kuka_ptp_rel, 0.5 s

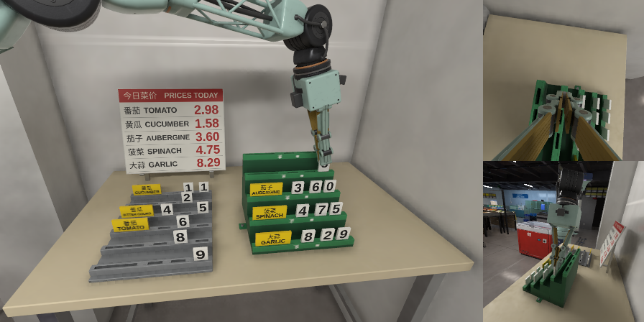R joints -22 59 41 -7 65 24, 1102 385 183, 28 0 -96, 0 -100 0, 5. Torso joints 24. Base. Camera 783 -219 456, 11 90 -41, 99 -12 1

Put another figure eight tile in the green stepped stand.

PTP_REL {A1 0.01, A2 0.08, A3 0.80, A4 -0.03, A5 -0.83, A6 0.10}
GRIP(20.6)
